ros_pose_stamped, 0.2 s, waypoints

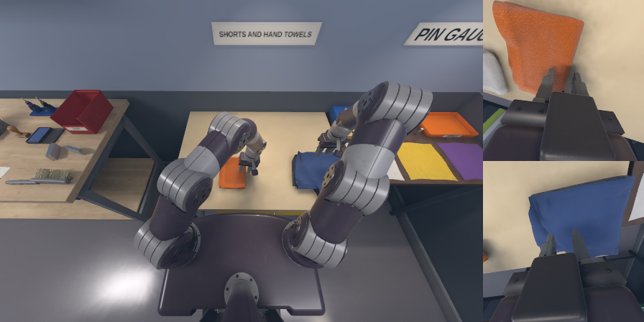R 452 -388 969, 7 -4 -100, 1 -100 4, 34. L 428 -18 846, 0 22 -98, -2 -98 -22, 37. Base. Head 0 58. Camera 12 -3 1596, 53 0 -85, 0 -100 0
right_pose: {position: {x: 0.4516, y: -0.3883, z: 0.9685}, orientation: {x: 0.999, y: 0.003, z: 0.034, w: 0.019}}
right_gripper: {position: 0.0345}
left_pose: {position: {x: 0.4276, y: -0.0184, z: 0.8465}, orientation: {x: -0.994, y: 0.011, z: 0.002, w: 0.109}}
left_gripper: {position: 0.0367}
base: {forward: 0.0000, left: 0.0000, turn_left: 0.000}
head: {pan: -0.001, tilt: 1.011}

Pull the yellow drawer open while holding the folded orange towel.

right_pose: {position: {x: 0.4522, y: -0.3882, z: 0.9681}, orientation: {x: 0.999, y: 0.008, z: 0.033, w: 0.016}}
left_pose: {position: {x: 0.4276, y: -0.0144, z: 0.8345}, orientation: {x: -0.994, y: 0.011, z: 0.001, w: 0.107}}
base: {forward: 0.0006, left: 0.0000, turn_left: 0.000}
head: {pan: 0.009, tilt: 1.011}
